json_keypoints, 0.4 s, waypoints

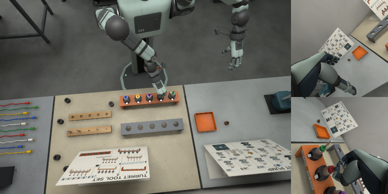R 463 8 162, 9 3 -100, 95 29 10, 0, tips 15 30 90, 16 44 92, 5 37 57, -9 35 51. L 430 346 354, 0 0 -100, -100 0 0, 81, tips 13 10 103, 18 -89 104, 3 -89 105, -11 -90 102. Base. Camera 785 -162 1087, -33 7 -94, 23 97 0
{"right": {"points": [452.2, 3.9, 281.3, 453.6, 4.7, 160.9, 472.7, 10.4, 162.8], "thumb": [15.1, 30.0, 89.8], "index": [15.8, 43.8, 91.7], "middle": [5.5, 36.8, 57.3], "ring": [-8.6, 34.8, 50.7]}, "left": {"points": [430.0, 346.4, 474.0, 379.5, 346.3, 354.1, 480.1, 346.3, 353.9], "thumb": [12.6, 10.3, 103.3], "index": [17.7, -89.0, 104.3], "middle": [3.4, -89.5, 105.3], "ring": [-10.5, -90.1, 102.1]}, "base": [0.0, 0.0, 0.000]}

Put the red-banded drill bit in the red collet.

{"right": {"points": [452.4, 4.1, 278.6, 453.8, 5.0, 158.2, 472.9, 10.7, 160.2], "thumb": [15.4, 32.2, 88.9], "index": [16.7, 41.7, 90.0], "middle": [5.4, 36.8, 57.7], "ring": [-8.5, 34.8, 50.7]}, "left": {"points": [429.8, 346.1, 474.2, 379.2, 346.0, 354.3, 479.8, 346.0, 354.1]}, "base": [0.0, -0.2, 0.000]}
